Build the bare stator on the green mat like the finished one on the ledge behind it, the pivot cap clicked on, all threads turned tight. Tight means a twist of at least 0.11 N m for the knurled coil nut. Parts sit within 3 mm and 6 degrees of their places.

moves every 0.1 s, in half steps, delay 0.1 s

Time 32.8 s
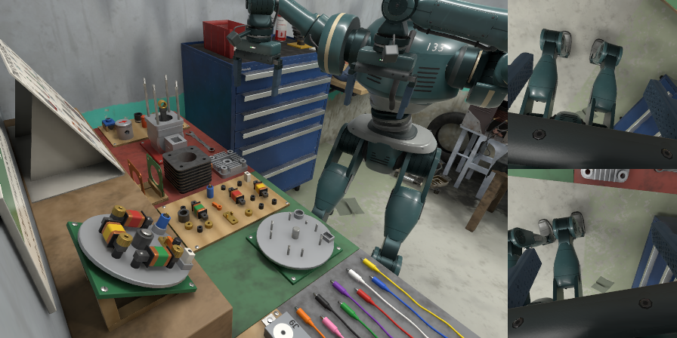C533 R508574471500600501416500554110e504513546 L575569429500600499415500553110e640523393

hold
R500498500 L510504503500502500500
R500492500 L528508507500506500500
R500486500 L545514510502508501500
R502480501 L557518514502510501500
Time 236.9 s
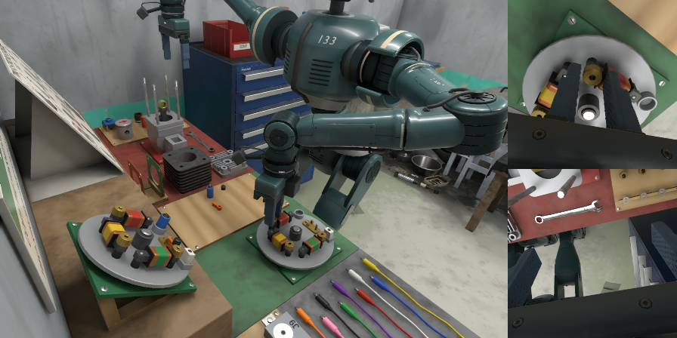C533 R446570509500600501438500578110e467511581 L520620390500600500550500587024e591548371

hold
L500500500500506500476
L500500500500518500500
L500500500500554500500e500494500
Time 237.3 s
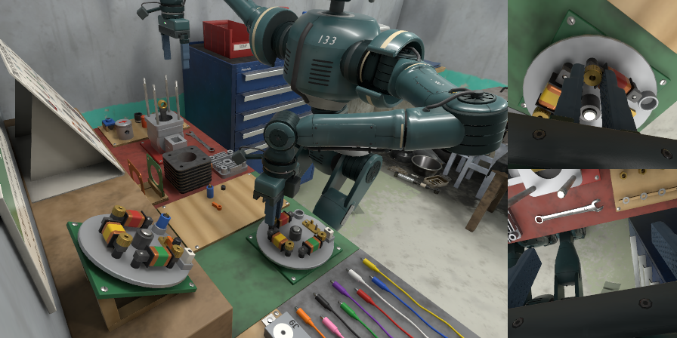C533 R446570509500600501438500578110e467511581 L520620390500600500555500583017e591548371

L500500500500590500500
L500500500500608500500
L500500500500610500500
L500500500500610500500e498494501
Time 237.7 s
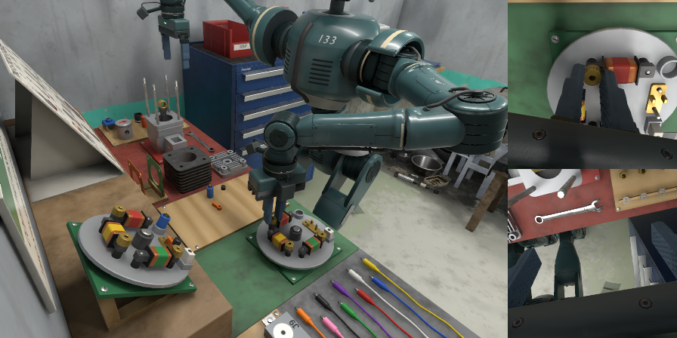C533 R446570509500600501438500578110e467511581 L520620390500600500597500523017e591548371

L500500500500610500500
L500500500500610500500
L500500500500610500500
L500500500500610500500e500496500
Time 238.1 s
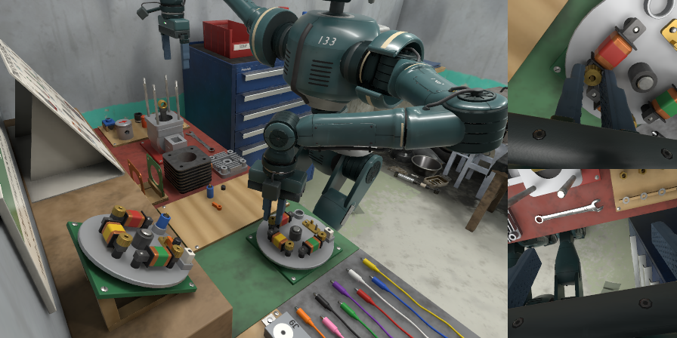C533 R446570509500600501438500578110e467512581 L520620390500600500588500452017e591547371

L500500500500610500500
L500500500498612501500
L500500500498610501500e500496500
L500500500500610500500
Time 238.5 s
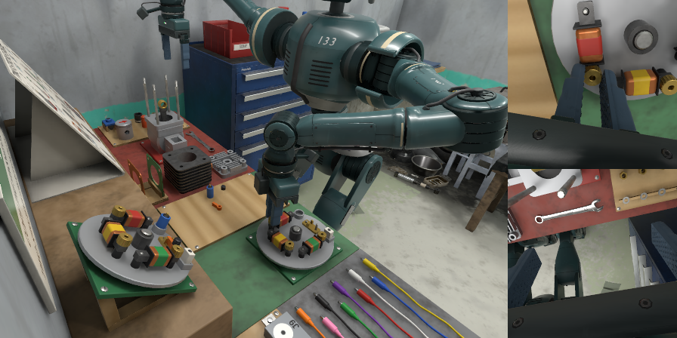C533 R446570509500600501438500578110e467512581 L520620390500600500523500403017e591547371

L500500500500610500500
L500500500500610500500
L500500500500612500500e500494500
L500500500500612500500
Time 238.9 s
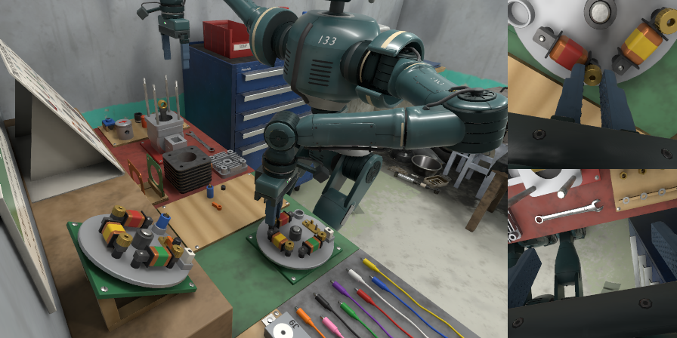C533 R446570509500600501438500578110e467512581 L520620390500600500435500424017e591546371

L500500500500610500500
L500500500500610500500
L500500500500610500500e500496500
L500500500498610501500
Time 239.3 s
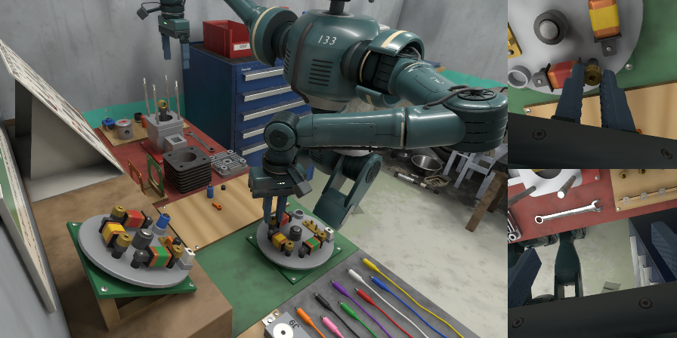C533 R446570509500600501438500578110e467512581 L520620390500600500400500497017e590546371

L500500500498610501500
L500500500500610500500
L500500500500610500500e498492501
L500500500500610500500
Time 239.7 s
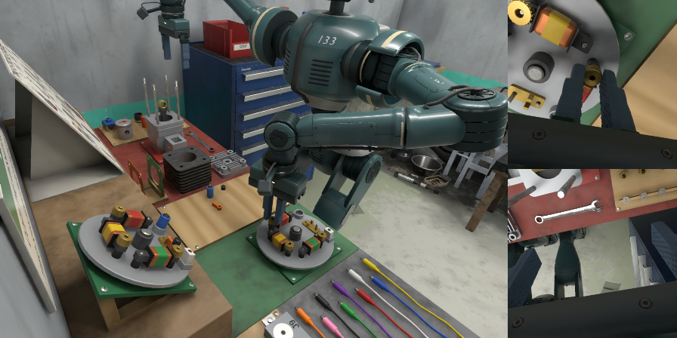C533 R446570509500600501438500578110e467512581 L520620390500600500423500564017e591547371

L500498500500610500500
L500498500500610500500
L500498500500600500500
L500498500500562500500
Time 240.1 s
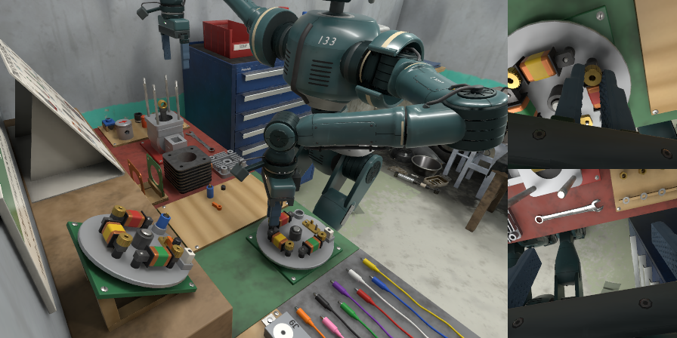C533 R446570509500600501438500578110e467512581 L520620390500600500503500600017e590546371

hold
hold
hold
hold
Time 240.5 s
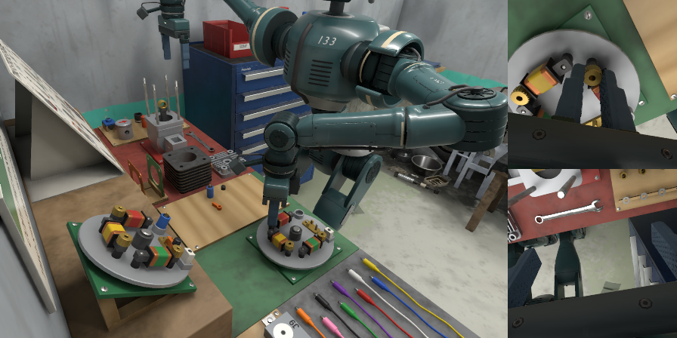C533 R446570509500600501438500578110e467512581 L520620390500600500513500599017e591546371

hold
hold
L500496500
hold
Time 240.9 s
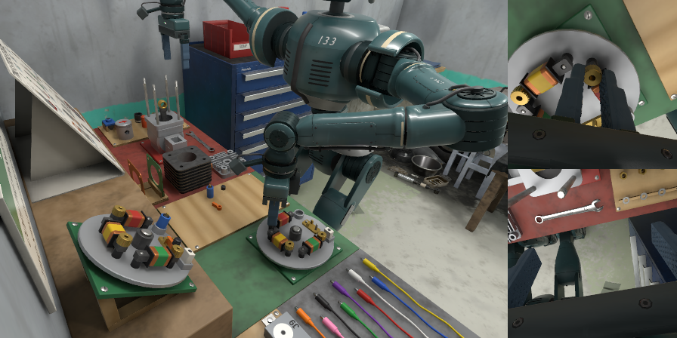C533 R446570509500600501438500578110e467512581 L520620390500600500513500599017e591546371

hold
L500496500500494500510
L500496500500482500507
L502498499500446500500e498496501
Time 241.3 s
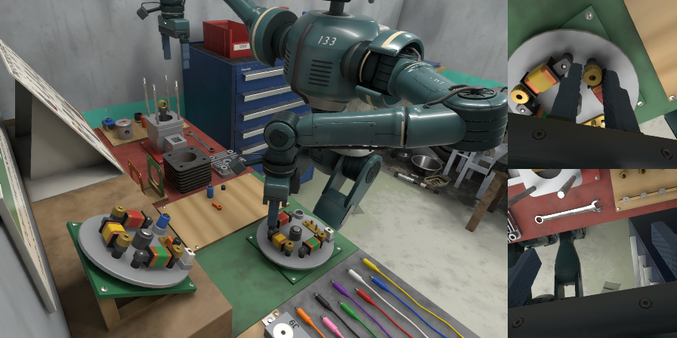C533 R446570509500600501438500578110e467512581 L520620390500600500509500600025e591546371

L502502499500410500500
L500502500500394500500
L501502502500390500500e500496500
L500500500500390500500
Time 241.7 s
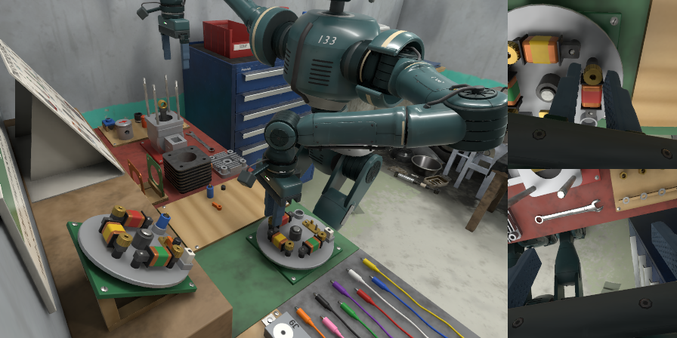C533 R446570509500600501438500578110e467511581 L520620390500600500445500584024e591546371

L500500500502390499500
L500500500502390499500
L500500500500390500500
L500500500500388500500e500496500
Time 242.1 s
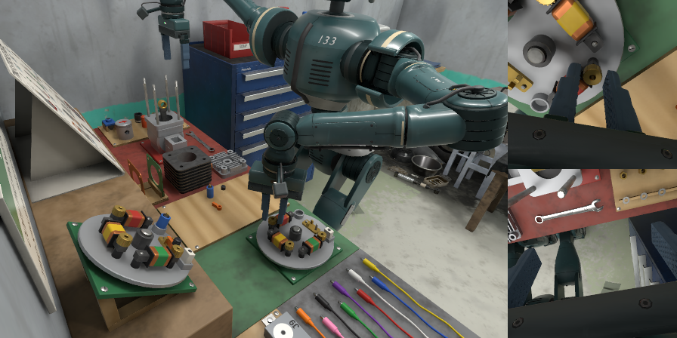C533 R446570509500600501438500578110e467512581 L520620390500600500400500506024e591546371

L500500500500388500500
L500500500500390500500
L500500500500390500500
L500500500500390500500
